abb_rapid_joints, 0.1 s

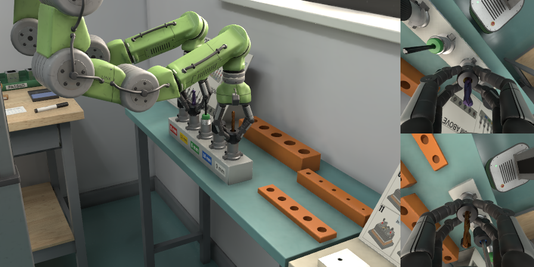R joints -10 -11 65 54 127 138 -18, 506 -128 136, 1 0 -100, -91 42 -1, 17, tips 20 -15 145, 18 18 146, -18 16 146, -18 -17 146. L joints -10 -11 67 52 51 -136 17, 508 118 136, 1 0 -100, -72 70 -1, 18, tips 19 17 145, 18 -17 146, -18 -15 145, -18 17 145. Torso joints 835. Base. Camera -124 -1180 655, 41 82 -39, 89 -45 -1
T_ROB_R: MoveAbsJ [-9.6,-11.1,65.2,54.3,127.4,138.0,-18.0], vmax, fine, tool0;
T_ROB_R: g_MoveTo 17.0;
T_ROB_R: Set_thumb [19.7,-15.3,145.4];
T_ROB_R: Set_index [18.4,17.7,145.7];
T_ROB_R: Set_middle [-18.4,16.1,145.5];
T_ROB_R: Set_ring [-18.4,-17.3,145.5];
T_ROB_L: MoveAbsJ [-10.4,-11.1,66.8,51.9,51.2,-136.1,17.3], vmax, fine, tool0;
T_ROB_L: g_MoveTo 18.2;
T_ROB_L: Set_thumb [19.5,17.4,145.3];
T_ROB_L: Set_index [18.4,-16.8,145.6];
T_ROB_L: Set_middle [-18.4,-14.7,145.1];
T_ROB_L: Set_ring [-18.4,16.9,145.0];
Set_torso [835.3];
Set_base [0.0,0.0,0.0];

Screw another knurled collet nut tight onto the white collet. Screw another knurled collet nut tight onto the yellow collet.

T_ROB_R: MoveAbsJ [-9.7,-9.1,60.7,58.6,124.3,141.9,7.6], vmax, fine, tool0;
T_ROB_R: g_MoveTo 2.2;
T_ROB_R: Set_thumb [18.1,5.2,134.8];
T_ROB_R: Set_index [19.4,-14.3,128.7];
T_ROB_R: Set_middle [-17.4,-14.9,129.5];
T_ROB_R: Set_ring [-17.4,14.7,128.5];
T_ROB_L: MoveAbsJ [-10.4,-9.6,63.0,55.6,53.2,-139.2,-9.0], vmax, fine, tool0;
T_ROB_L: g_MoveTo 3.7;
T_ROB_L: Set_thumb [18.4,-3.0,135.6];
T_ROB_L: Set_index [19.4,16.4,127.2];
T_ROB_L: Set_middle [-17.4,14.8,129.1];
T_ROB_L: Set_ring [-17.4,-13.7,129.1];
Set_base [0.1,0.0,0.0];
